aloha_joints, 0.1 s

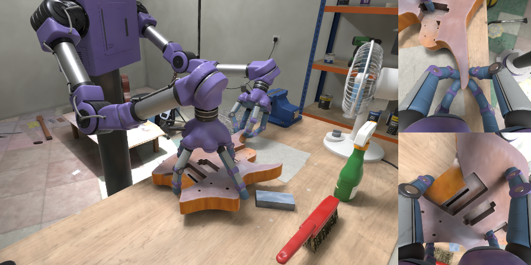R joints 35 21 82 94 -162 12, 635 -408 60, 0 5 -100, 52 85 4, 183, tips 0 -102 179, 122 0 174, -1 101 180, -143 3 159. L joints 53 -16 43 70 -122 77, 688 -85 46, -18 -57 -80, -92 -20 35, 26, tips 0 25 176, 21 -6 174, 3 -20 174, -20 2 174. Camera 808 -1003 504, -28 85 -45, 95 32 2
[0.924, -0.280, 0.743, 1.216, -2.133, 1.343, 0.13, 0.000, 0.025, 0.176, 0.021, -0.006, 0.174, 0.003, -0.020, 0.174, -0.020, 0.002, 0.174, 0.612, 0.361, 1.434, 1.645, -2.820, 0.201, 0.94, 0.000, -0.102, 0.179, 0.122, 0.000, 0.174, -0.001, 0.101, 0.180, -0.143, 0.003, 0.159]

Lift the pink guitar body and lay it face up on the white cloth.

[0.960, -0.266, 0.706, 1.228, -2.126, 1.340, 0.06, 0.000, 0.009, 0.166, 0.012, 0.014, 0.168, -0.012, -0.003, 0.162, -0.001, -0.014, 0.161, 0.663, 0.337, 1.383, 1.623, -2.833, 0.181, 0.86, 0.000, -0.077, 0.183, 0.116, 0.000, 0.177, 0.001, 0.065, 0.184, -0.135, 0.000, 0.166]
